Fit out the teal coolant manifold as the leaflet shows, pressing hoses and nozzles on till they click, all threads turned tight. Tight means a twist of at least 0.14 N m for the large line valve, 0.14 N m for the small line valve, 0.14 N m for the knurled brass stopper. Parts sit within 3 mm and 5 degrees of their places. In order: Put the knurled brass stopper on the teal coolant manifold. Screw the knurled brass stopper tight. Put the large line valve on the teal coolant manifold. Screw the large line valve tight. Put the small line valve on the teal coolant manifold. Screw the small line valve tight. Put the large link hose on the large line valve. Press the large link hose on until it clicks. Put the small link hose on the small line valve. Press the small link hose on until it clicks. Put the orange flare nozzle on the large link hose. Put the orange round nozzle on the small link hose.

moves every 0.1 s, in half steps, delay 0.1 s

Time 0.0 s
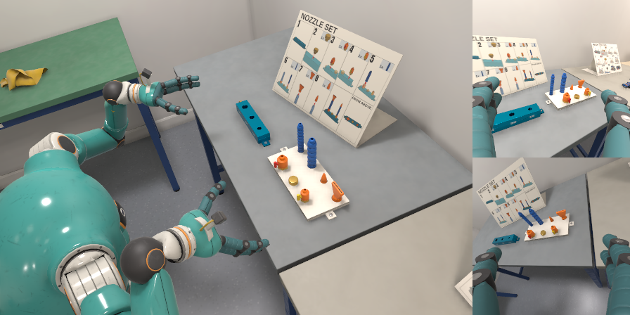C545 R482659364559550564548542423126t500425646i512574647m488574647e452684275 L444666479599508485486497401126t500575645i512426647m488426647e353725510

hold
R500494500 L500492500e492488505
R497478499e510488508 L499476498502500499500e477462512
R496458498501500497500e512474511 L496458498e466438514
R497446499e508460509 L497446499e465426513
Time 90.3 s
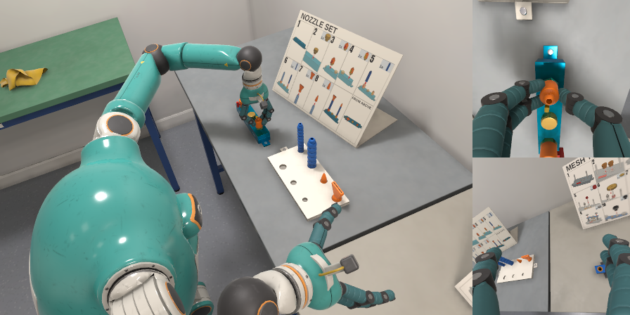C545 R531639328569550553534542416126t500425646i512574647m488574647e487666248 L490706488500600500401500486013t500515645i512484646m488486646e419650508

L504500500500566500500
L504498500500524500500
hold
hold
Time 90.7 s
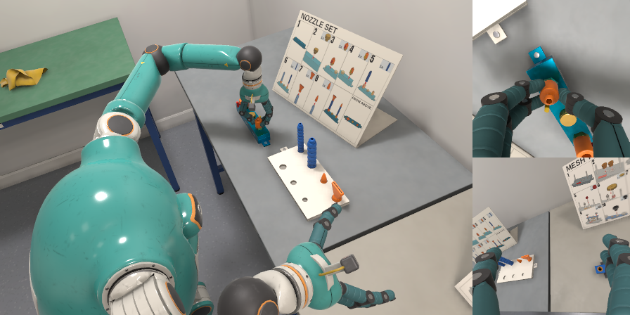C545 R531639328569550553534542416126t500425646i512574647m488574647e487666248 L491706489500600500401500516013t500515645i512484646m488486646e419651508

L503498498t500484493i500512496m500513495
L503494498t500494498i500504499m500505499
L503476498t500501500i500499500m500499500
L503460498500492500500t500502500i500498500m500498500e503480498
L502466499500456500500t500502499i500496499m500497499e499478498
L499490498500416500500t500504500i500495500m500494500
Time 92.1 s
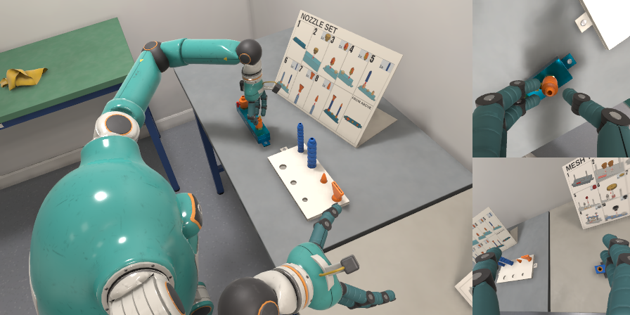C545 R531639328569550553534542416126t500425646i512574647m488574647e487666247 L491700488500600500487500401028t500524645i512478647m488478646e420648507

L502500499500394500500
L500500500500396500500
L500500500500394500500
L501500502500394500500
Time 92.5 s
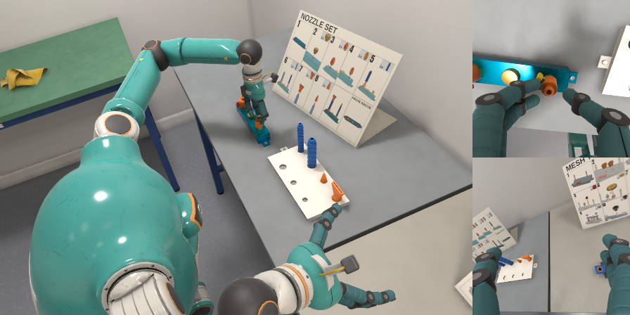C545 R531639328569550553534542416126t500425646i512574647m488574647e487666247 L491700488500600500560500420029t500524645i512478647m488478646e420647507

L501500502500394500500
L501500502500394500500
L501500502500394500500
L501500502500394500500e502492499
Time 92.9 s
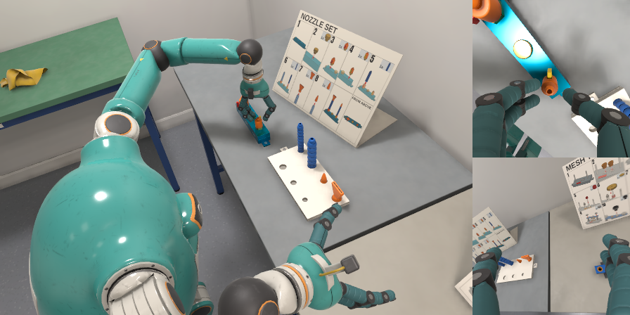C545 R531639328569550553534542416126t500425646i512574647m488574647e487666247 L492700488500600500599500487029t500524645i512478647m488478646e420647507

L501500502500394500500
L501498502499394498500
L500500500499394498500
L498500501500396500500
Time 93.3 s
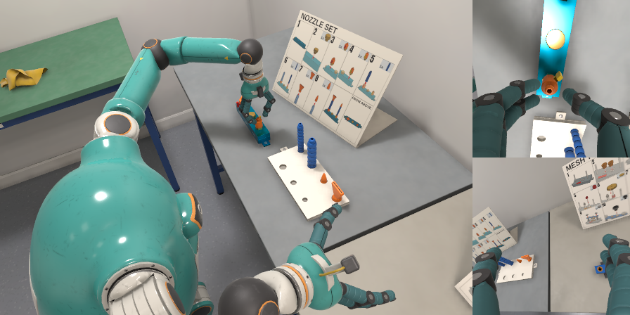C545 R531639328569550553534542416126t500425646i512574647m488574647e487666247 L492700488500600500579500561029t500524645i512478647m488478646e420645507

L499500503500396500500
L499500503500394500500
L498500501498394501500e497492499
L498500501498394501500
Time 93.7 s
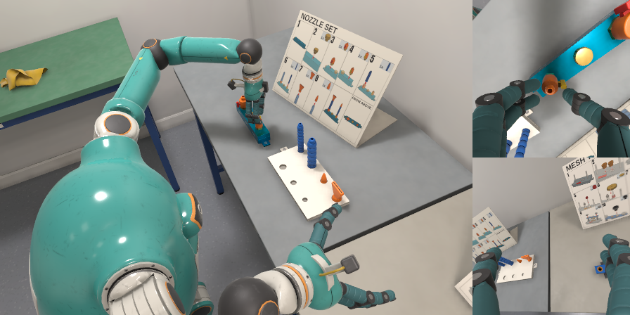C545 R531639328569550553534542416126t500425646i512574647m488574647e487666247 L491700489500600500513500599029t500524645i512478647m488478646e420645507

L500500500500394500500
L499502498500394500500
L497500499500394500500
L497502499500402500500
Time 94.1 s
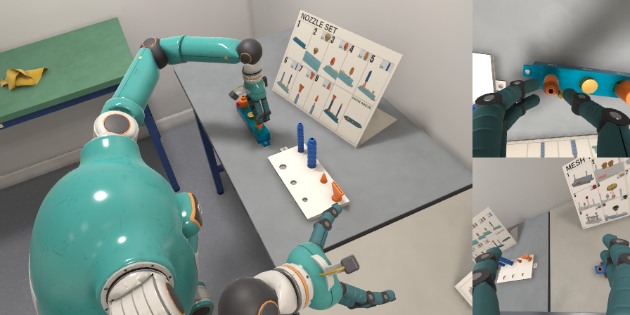C545 R531639328569550553534542416126t500425646i512574647m488574647e487666247 L491700489500600500439500579029t500524645i512478647m488478646e419644507

L499522498500438500500
L500538500
L500530500499496498500
L500510500
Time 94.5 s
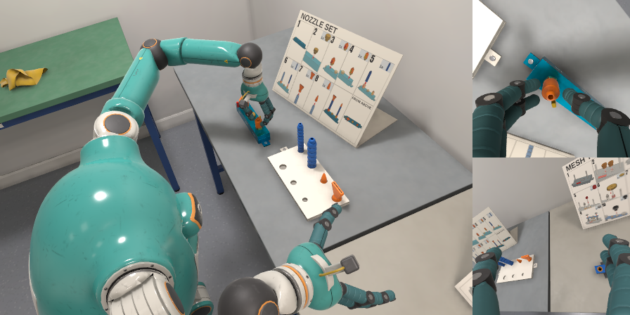C545 R531639328569550553534542416126t500425646i512574647m488574647e487666247 L491704489499600500414499552029t500524645i512478647m488478646e419646507

hold
hold
Lt500497501i500505500m500504501
Lt500496501m500504501
Lt500496500i500506500m500505500
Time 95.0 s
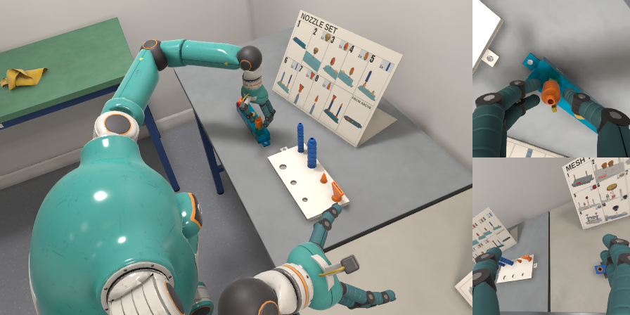C545 R531639328569550553534542416126t500425646i512574647m488574647e487666247 L491706489500600500414500551026t500522645i512480647m488479647e419646507

Lt500494500i500506500m500506500
Lt500494500i500506500m500506500
Lt500499500i500506500m500506500
Li500501499m500506499
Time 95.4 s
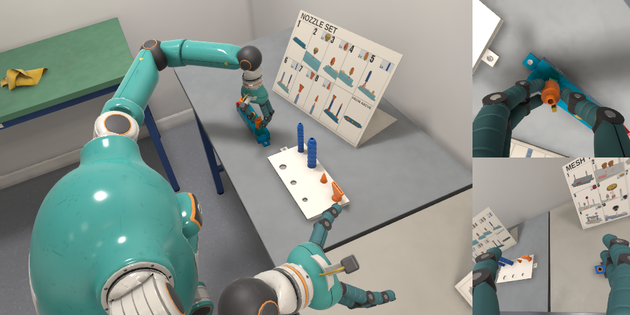C545 R531639328569550553534542416126t500425646i512574647m488574647e487666247 L491705489500600500414500552017t500519646i512485648m488485647e419646507

Lt500493497i500506498m500505498
Lt500483493i500511495m500510495
Lt500476489i500517493m500515493
L500500500500508500500t500481492i500514494m500512495
L501500502500544500500
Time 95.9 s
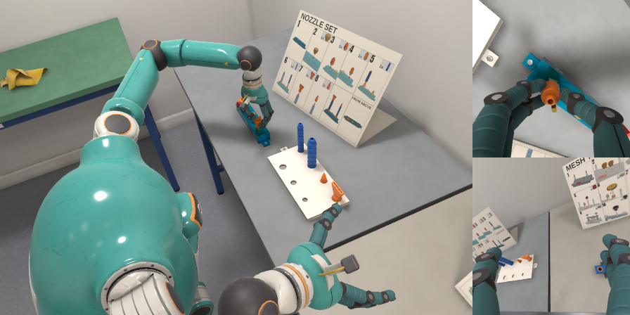C545 R531639328569550553534542416126t500425646i512574647m488574647e487666247 L491706489500600500415500553014t500517645i512486647m488487646e419646507

L503498501501582502500e504498500
L503498501501600502500
L503500501500606500500
L503500501502606499500t500480491i500516493m500513494
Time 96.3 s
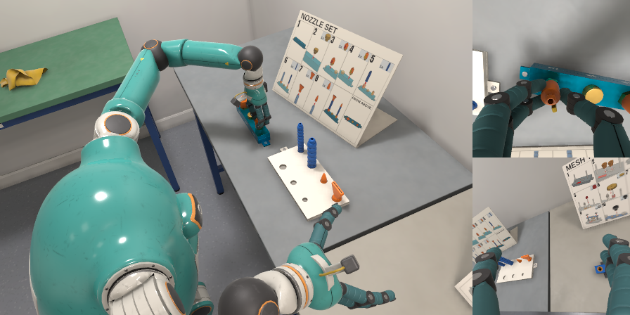C545 R531639328569550553534542416126t500425646i512574647m488574647e487666248 L491706489499600500459500591014t500517645i512486647m488487646e420646507

L503498501502606499500t500478490i500518493m500515494
L503498501500606500500t500476489i500520492m500517493
L504500500500606500500e502496499
L503500498502606499500
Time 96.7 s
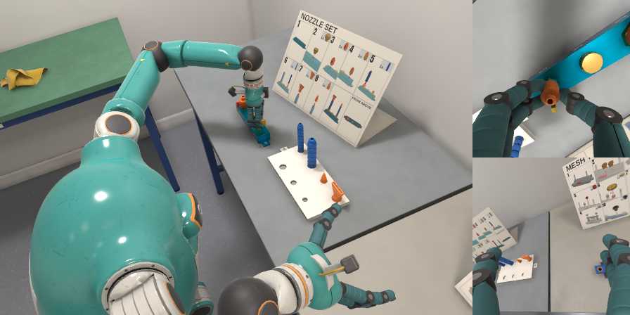C545 R531639328569550553534542416126t500425646i512574647m488574647e487666247 L491706489500600500545500590013t500516645i512485647m488487646e420647507

L503498498502606499500i500520491
L503498498500606500500
L503500498500606500500
L502500499502606499500
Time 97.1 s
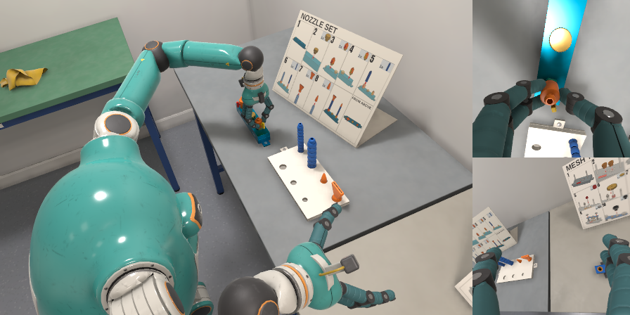C545 R531639328569550553534542416126t500425646i512574647m488574647e487666247 L492706488499600500591501541013t500516645i512485647m488487647e420647507

L501498497501606497500
L501498497500606500500
L501500497500606500500
L501500497500606500500e498496501
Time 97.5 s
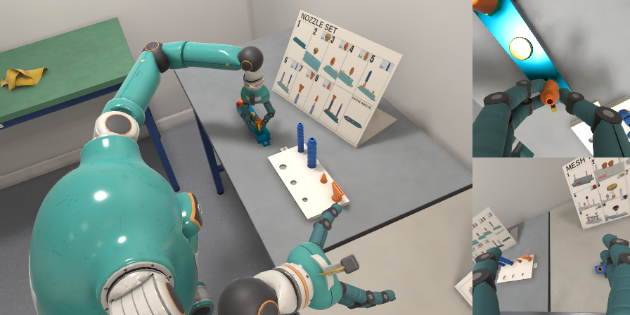C545 R531639328569550553534542416126t500425646i512574647m488574647e487666247 L491706488499600500590501456013t500516645i512485647m488487647e420648507

L501498497499606498500
L502498499499606498500
L500498500500606500500
L500500500502606499500
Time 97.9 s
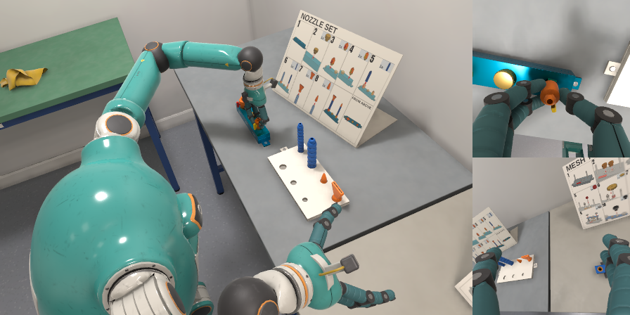C545 R531639328569550553534542416126t500425646i512574647m488574647e487666248 L491706488499600500541500409013t500516645i512485647m488487647e420648507

L500500500499606498500
L500498500499606498500
L500498500500606500500e502496499
L500500500500606500500
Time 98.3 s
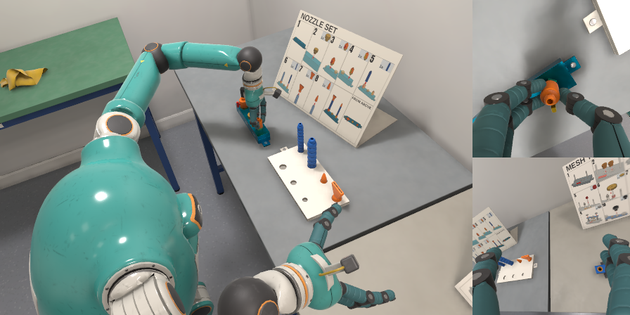C545 R531639328569550553534542416126t500425646i512574647m488574647e487666248 L491706488500600500456500410013t500516645i512485647m488487647e419649508

L500500500500606500500
L501498502500606500500t500479490i500518492m500516493
L503498501500606500500t500477489i500520491m500518492
L503500501500606500500
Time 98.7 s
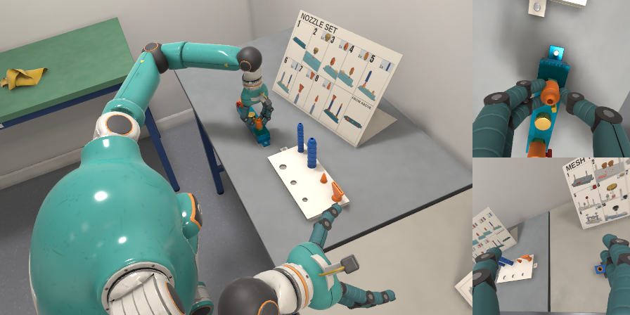C545 R531639328569550553534542416126t500425646i512574647m488574647e487666247 L491706488500600500409500459013t500517645i512485647m488487647e419649508

L503498501500598500500
L502498499500562500500m500517492
L502498499500524500500
hold
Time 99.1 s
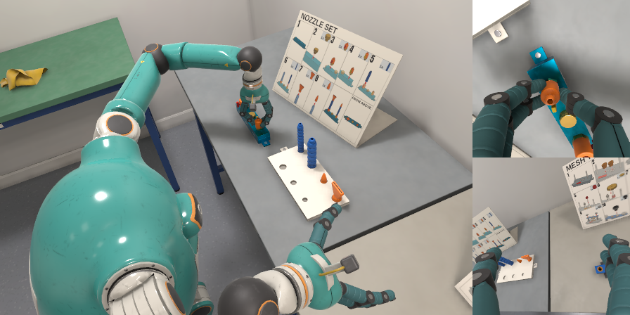C545 R531639328569550553534542416126t500425646i512574647m488574647e487666248 L491706489500600500401500515013t500517645i512486647m488487646e419650508

hold
Lt500482492i500515494m500513495
L502492499t500494498i500505498m500505498
L502476499t500501500i500499500m500499500
L500460500500492500500t500502500i500498500m500498500
L499466498500456500500t500502500i500497500m500497500e499478498
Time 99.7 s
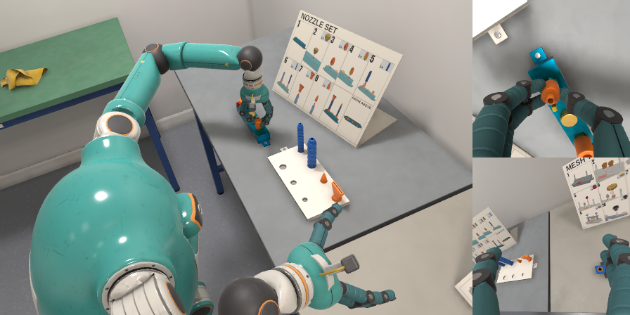C545 R531639329569550553534542416126t500425646i512574647m488574647e487666247 L491703489500600500401500515017t500519646i512485647m488486647e419648508

L497490499500416500500t500505500i500493500m500492500
L499502498500398500500
L499504498498394501500m500494500
L501502497498394501500
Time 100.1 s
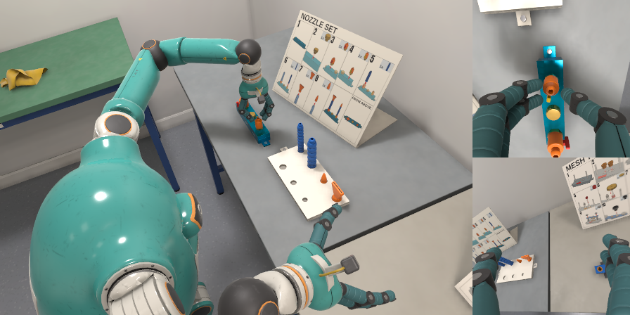C545 R531639328569550553534542416126t500425646i512574647m488574647e487666247 L491700488500600500410500456026t500523646i512479647m488480647e419647507

L501500497500394500500
L500500500500394500500
L500500500500394500500
L502500499500394500500e502490499
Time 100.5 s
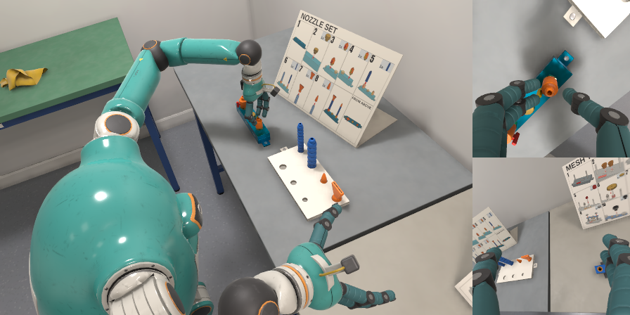C545 R531639328569550553534542416126t500425646i512574647m488574647e487666247 L491701488500600500459500409029t500524646i512478647m488478647e419647507

L502500499500394500500
L502498499500394500500
L502500499500394500500
L503500501500394500500
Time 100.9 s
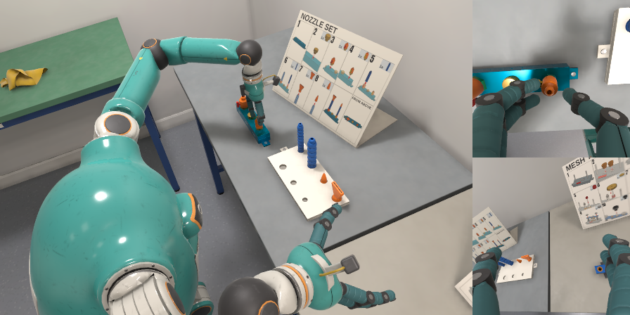C545 R531639328569550553534542416126t500425646i512574647m488574647e487666247 L491701488500600500535500406029t500524646i512478647m488478647e420645507

L501500502499394498500
L501498502499396498500
L501498502500394500500
L501500502500394500500
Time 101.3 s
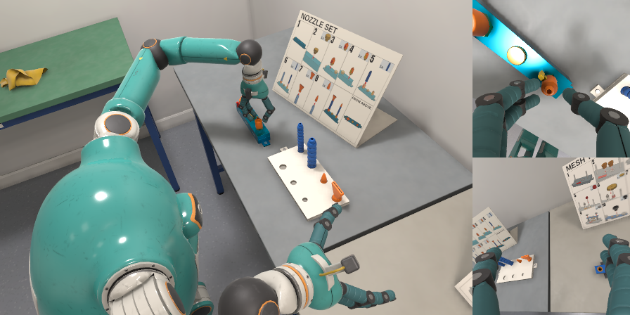C545 R531639328569550553534542416126t500425646i512574647m488574647e487666247 L492700488500600500595500468029t500524646i512478647m488478647e420645507

L501502502500394500500e502492499
L501500502498394501500
L501498502498394501500
L500500500500396500500
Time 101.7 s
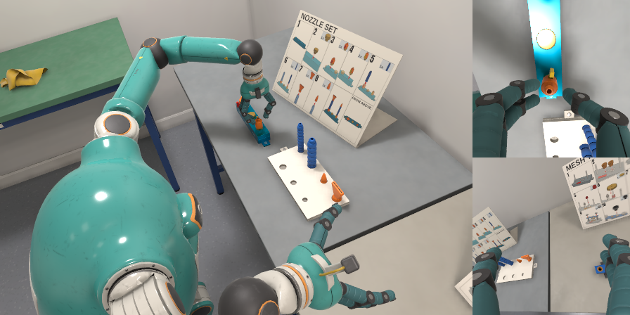C545 R531639328569550553534542416126t500425646i512574647m488574647e487666248 L492701488500600500593500536029t500524646i512478647m488478647e420644507

L500500500500396500500
L498500501500394500500
L499500503500392500500
L498500501500394500500
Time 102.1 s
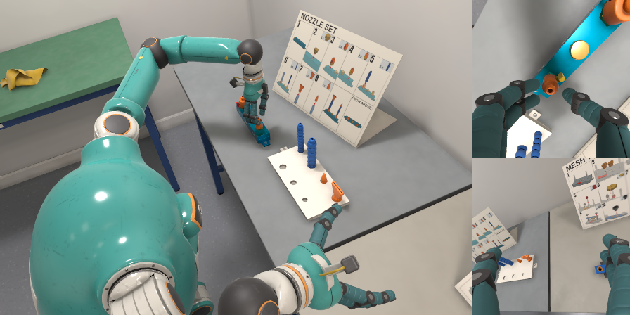C545 R531639328569550553534542416126t500425646i512574647m488574647e487666248 L492700488500600500532500595029t500524646i512478647m488478647e420644507

L498500501500394500500e497490499
L498500501500394500500
L498500501499394498500
L497500499497394499500
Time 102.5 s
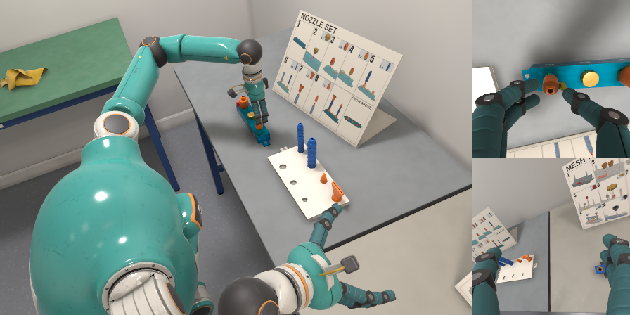C545 R531639328569550553534542416126t500425646i512574647m488574647e487666248 L491700489500600501456499590029t500524646i512478647m488478647e419643507

L497502499498402501500
L500522500500438500500
L500538500
L499530498500496500500
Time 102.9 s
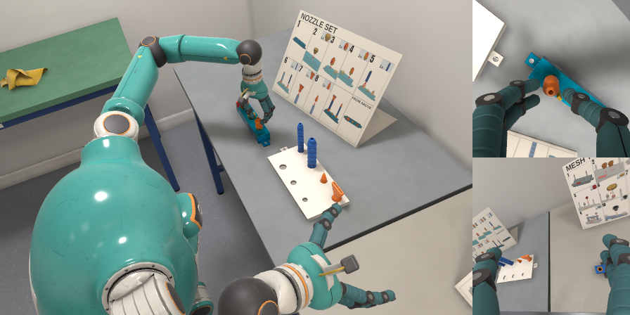C545 R531639328569550553534542416126t500425646i512574647m488574647e487666248 L491702489500600500415500553029t500524646i512478647m488478647e419643507

L500510500
hold
hold
Lt500494500i500506500m500505500
hold
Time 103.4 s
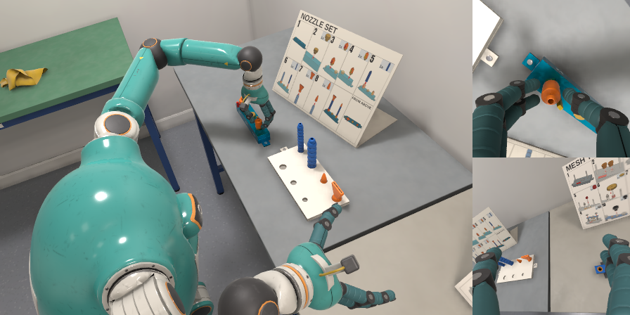C545 R531639328569550553534542416126t500425646i512574647m488574647e487666248 L491706489500600500414500551029t500524646i512478647m488478647e419645507

Lt500494500i500506500m500505500
Li500506500m500505500
Lt500499500i500506500m500505500
Lt500499499i500501499m500505500
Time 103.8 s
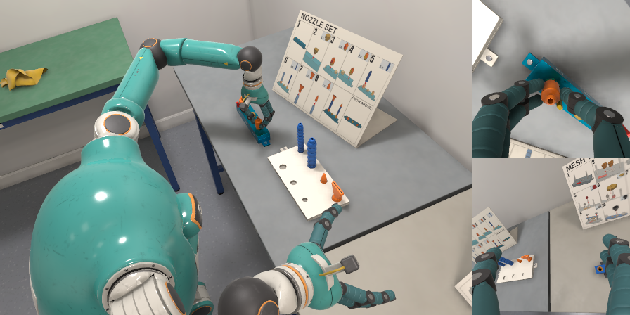C545 R531639328569550553534542416126t500425646i512574647m488574647e487666248 L491706489500600500414500551018t500519646i512484647m488484647e419645507

Lm500506500
Lt500491497i500507497m500504498
Lt500480492i500516495m500512495
Lt500475488i500520492m500516492
L500500500500526500500
L502498499500568500500t500477489i500519492
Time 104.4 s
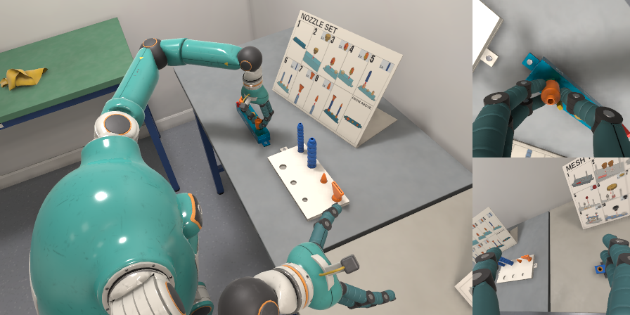C545 R531639328569550553534542416126t500425646i512574647m488574647e487666248 L491706489500600500415500553013t500517645i512486647m488487646e419645507

L502498499500598500500
L503498501500610500500e502496499
L503498501502612499500t500476488i500520491m500517492
L502498499502612499500t500473486i500523490m500519491
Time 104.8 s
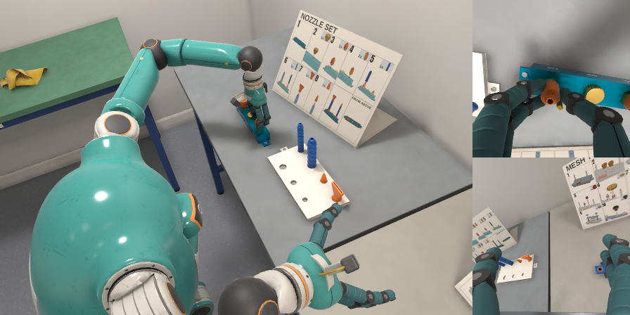C545 R531639328569550553534542416126t500425646i512574647m488574647e487666248 L491706489500600500461500592013t500517645i512486647m488487646e419645507

L502498499502610499500t500471484i500525488m500521489
L502498499500612500500t500469483i500526488m500522489
L503498498501612502500
L503498498502610499500t500470483
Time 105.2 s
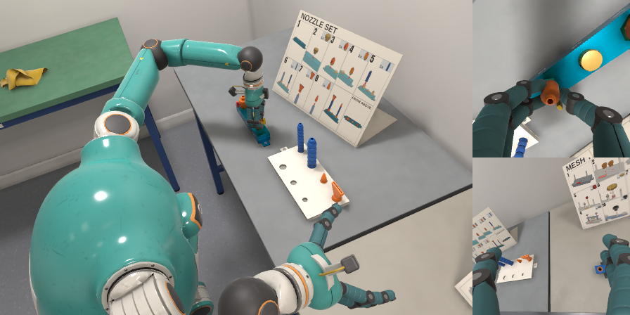C545 R531639328569550553534542416126t500425646i512574647m488574647e487666247 L491706488500600499551501586012t500516645i512486647m488488646e420646507

L502498499502612499500
L502498499502612499500e500496500
L502498499500610500500
L502498499499610498500
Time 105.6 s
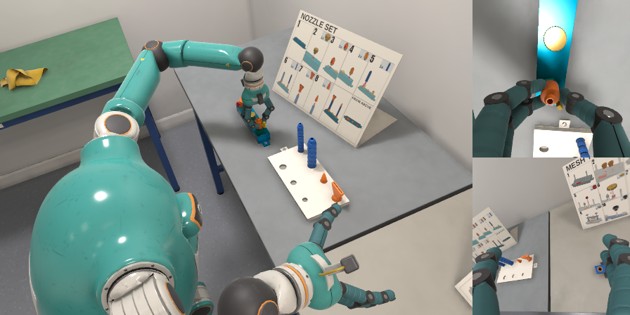C545 R531639328569550553534542416126t500425646i512574647m488574647e487666248 L491706488499600500598501521012t500516645i512485647m488487646e420646507

L502498499499610498500
L502498499502612499500
L502498499502612499500
L502498499499612498500e496496500
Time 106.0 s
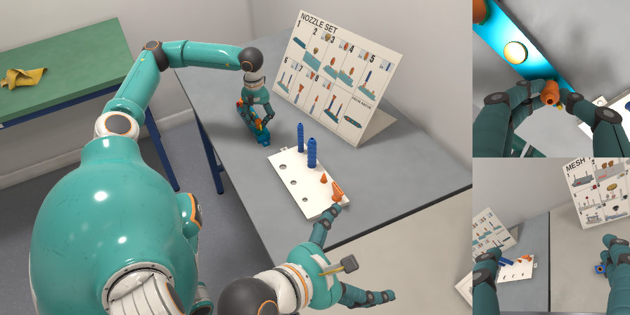C545 R531639328569550553534542416126t500425646i512574647m488574647e487666248 L491706488499600501582501443012t500516645i512485647m488487646e420647507

L502498499499610498500
L502498499500610500500
L502498499500600500500
L502498499499578498500
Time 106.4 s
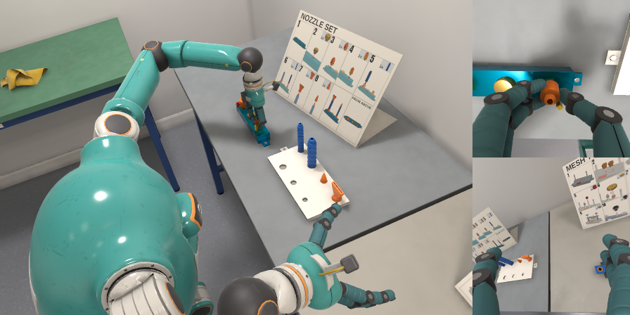C545 R531639328569550553534542416126t500425646i512574647m488574647e487666247 L491706488499600500525501403012t500516645i512486647m488487646e420647507

L502498499499562498500
L502498499500558500500
L502498499500556500500
L502498499499556498500
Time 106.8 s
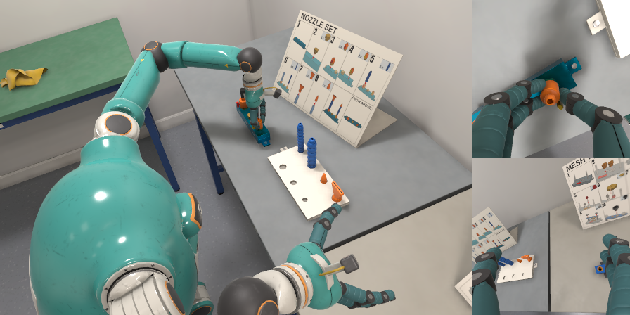C545 R531639328569550553534542416126t500425646i512574647m488574647e487666247 L491707488499600501469500405012t500516645i512486647m488488646e419648507

L502498499499546498500
L502498499500524500500
hold
hold
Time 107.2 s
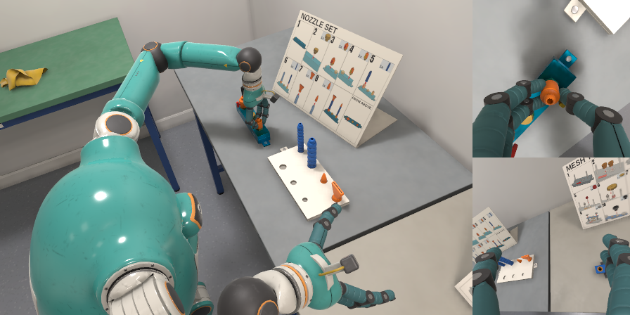C545 R531639328569550553534542416126t500425646i512574647m488574647e487666247 L491706488500600500447500415012t500516645i512485647m488488646e419648508

L503496498t500484493i500514494m500511495
Lt500501500i500501500m500501500
Lt500501500i500499500m500499500
L502496499t500502500i500497500m500497500
Lt500502500i500496500m500497500
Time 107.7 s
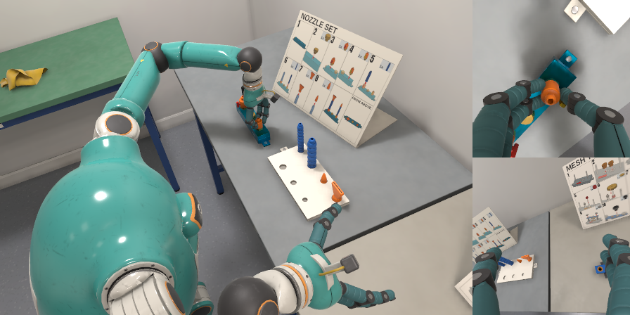C545 R531639328569550553534542416126t500425646i512574647m488574647e487666247 L491706488500600500447500416017t500519646i512484647m488486647e419648508

Lt500507499i500491499m500491499
Lt500510499i500491499m500488499
Lt500507500m500489500
Lt500503500m500495500
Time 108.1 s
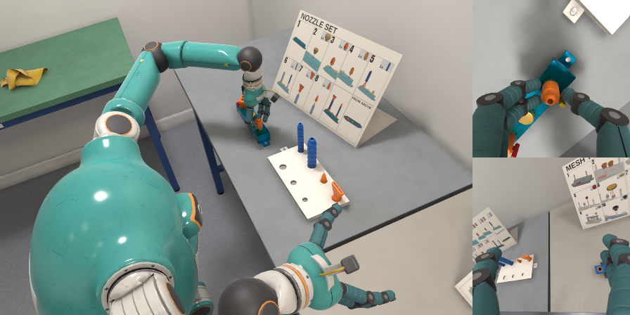C545 R531639328569550553534542416126t500425646i512574647m488574647e487666247 L491706488500600500446500416033t500526645i512476646m488476646e419648507

hold
Lm500501500
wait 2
L497472499t500504500i500496500m500496500
L498446497500492500500e501472497
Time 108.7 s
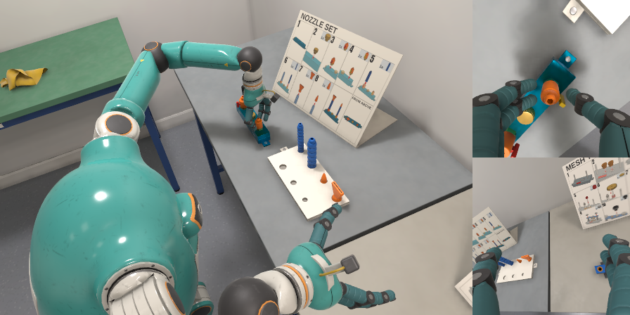C545 R531639328569550553534542416126t500425646i512574647m488574647e487666247 L491704488500600500446500416038t500528645i512473646m488474646e419647507

L500440486501460494500
L501452471501424490500
L501466464500402488500
L501478461497396488500
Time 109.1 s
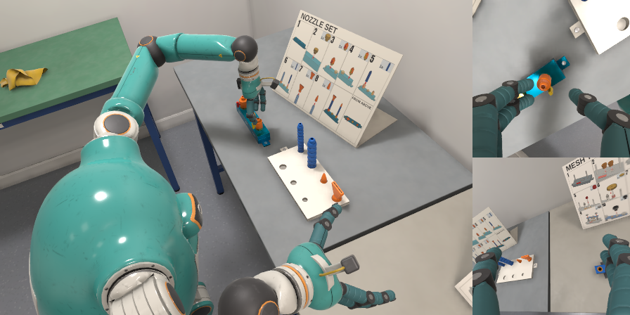C545 R531639328569550553534542416126t500425646i512574647m488574647e487666247 L491694484505600502481503402045t500532645i512470646m488470646e418643507

L503484460493392485500
L500484460492392484500
L500484460490394485500
L501484461488394484500e505486497
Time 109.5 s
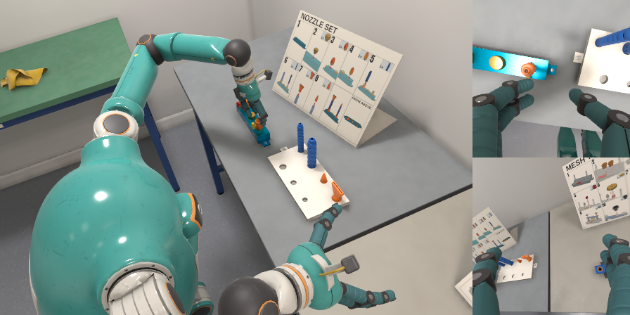C545 R531639328569550553534542416126t500425646i512574647m488574647e487666247 L491690474514599505564495424045t500532645i512470646m488470646e419641507

L503484460485394484500
L503484460484394482500
L509486461481394481500
L516486461478394483500
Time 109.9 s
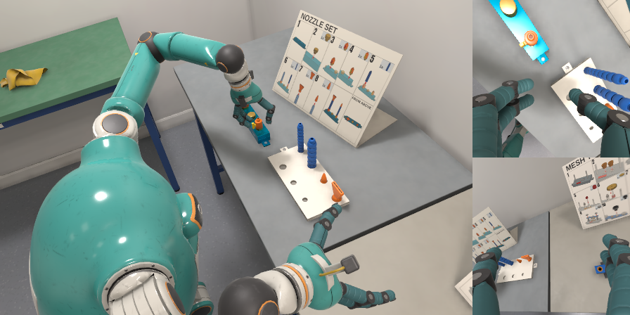C545 R531639328569550553534542416126t500425646i512574647m488574647e487666247 L493686466522597508597478492045t500532645i512470646m488470646e421639506

L525488461473394484500
L534488460472396482500e540496489
L542488461470398483500
L549488462467398485500
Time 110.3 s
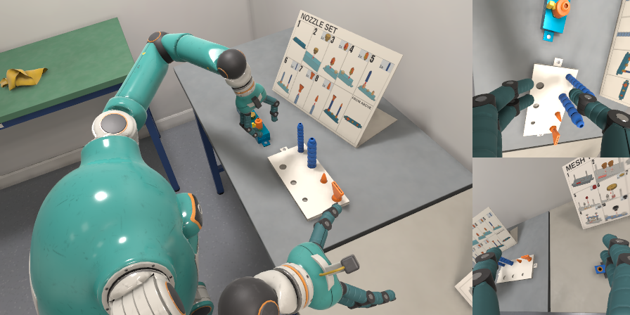C545 R531639328569550552534542416126t500425646i512574647m488574647e487666247 L500684457528596508570474566045t500532645i512470646m488470646e430639503

L556490462465396487500
L561490461465398487500
L563496462464398488500
L567502467466402488500
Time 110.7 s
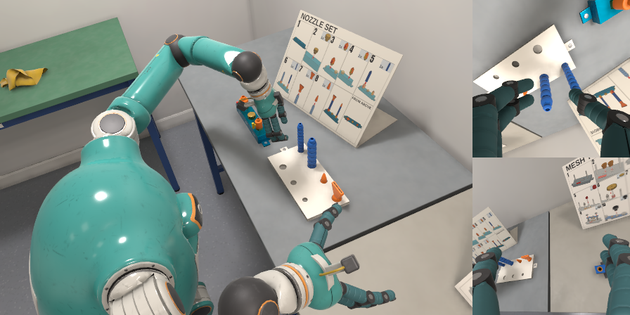C545 R531639328569550552534542416126t500425646i512574647m488574647e487666247 L513682449531595506502493600045t500532645i512470646m488470646e444641498

L567522479479426490500e555512467
L565540490492454495500
L552542500502476499500
L537534505504490500500
